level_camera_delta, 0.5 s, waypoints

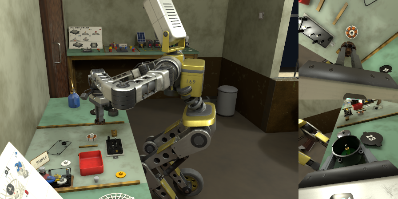R -233 607 1508, 24 34 -91, -97 0 -26, 72. L -225 526 1144, -1 100 1, -64 -1 77, 19. Base. Camera 627, 1 35 94, 100 -2 0

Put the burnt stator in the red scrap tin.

R500501500500500500487 L503500307499503499489 B500500500
